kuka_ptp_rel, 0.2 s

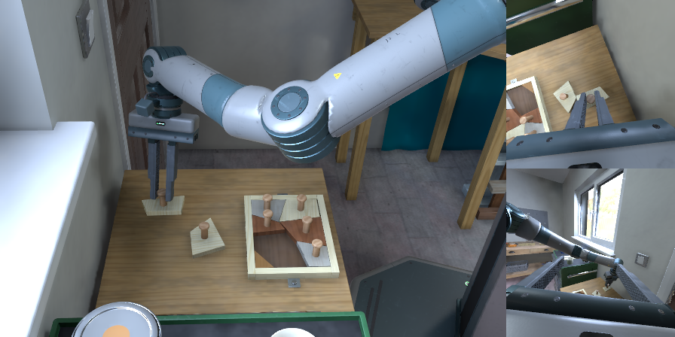R joints 20 34 -10 142 -85 58 -16, 422 -51 514, 15 99 -7, 98 -15 -8, 128. L joints 52 32 -61 72 -137 99 131, 667 378 109, -5 34 -94, 99 16 0, 20. Torso joints 898. Camera 247 1128 858, 23 -74 -63, -95 -31 3

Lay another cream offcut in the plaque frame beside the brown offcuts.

L: PTP_REL {A1 -1.81, A2 4.85, A3 -2.56, A4 10.21, A5 -0.31, A6 -3.07, A7 -8.55}
L: GRIP(0.0)
